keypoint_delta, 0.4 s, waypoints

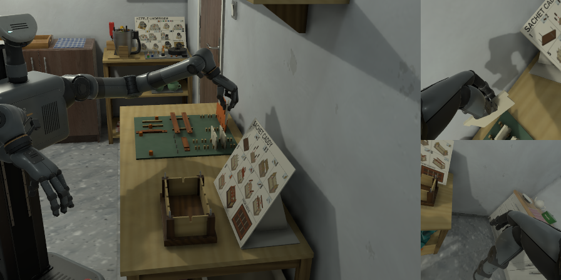R -386 606 997, 0 100 0, 87 0 -49, 96, tips 17 -13 122, 29 106 123, 6 107 125, -18 107 121. L 83 647 1815, 2 100 0, -99 2 15, 1, tips 17 -38 124, 24 -56 125, 6 -56 125, -13 -41 57. Base. Camera 879, 1 40 92, 100 -2 0

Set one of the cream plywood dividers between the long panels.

R500500500 L461477389508500501495500492t502486495i499507497m500507497r500500500 B500500500
